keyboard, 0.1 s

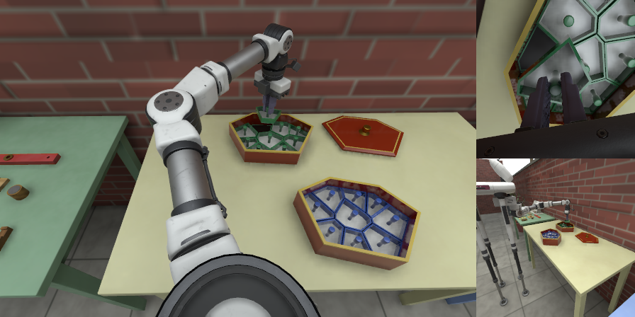R 104 454 608, 0 100 -1, 66 -1 -75, 14. Base. Head 0 50. Camera 585, 0 76 65, 100 0 0

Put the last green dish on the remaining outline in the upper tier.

> a4 f3 w6 q4 x14
